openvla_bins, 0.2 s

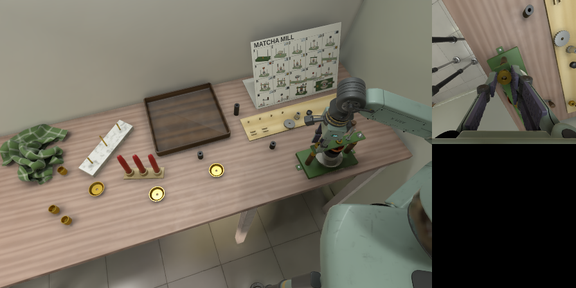R 346 0 898, 1 50 86, 12 -86 50, 24. Base. Camera 941, -1 -51 -86

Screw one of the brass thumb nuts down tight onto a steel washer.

127 128 128 128 147 160 31 128 128 128
